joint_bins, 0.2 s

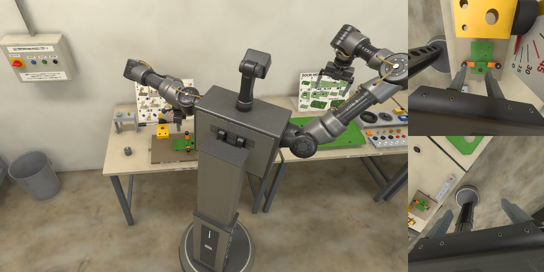R joints -23 147 57 110 -84 53 153, 409 -285 652, 0 0 -100, 0 -100 0, 110. L joints 114 82 -147 144 -66 -24 -101, 230 435 226, 0 0 -100, 92 40 0, 42. Torso joints 914. Base. Camera -748 -230 1341, 63 32 -71, 47 -88 3

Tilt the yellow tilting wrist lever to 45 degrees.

129 128 129 130 128 128 130 255 159 167 146 128 80 155 116 98 128 128 128 128
